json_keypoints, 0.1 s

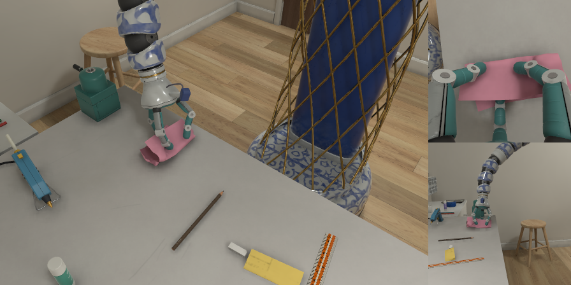R 702 -106 25, 10 39 -91, 87 -47 -11, 49, tips 0 -31 146, 28 16 146, -29 18 144. Camera 1129 369 618, -56 -45 -69, -64 77 1
{"arm": {"points": [690.9, -153.1, 134.4, 672.1, -89.4, 28.6, 732.7, -122.1, 20.8], "thumb": [0.0, -31.5, 146.3], "index": [28.0, 16.2, 146.1], "middle": [-29.1, 17.8, 144.4]}}

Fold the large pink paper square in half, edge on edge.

{"arm": {"points": [688.1, -150.9, 129.7, 671.0, -88.6, 22.5, 733.3, -122.3, 16.5], "thumb": [0.0, -30.5, 146.3], "index": [27.0, 16.2, 146.1], "middle": [-31.4, 18.3, 146.3]}}
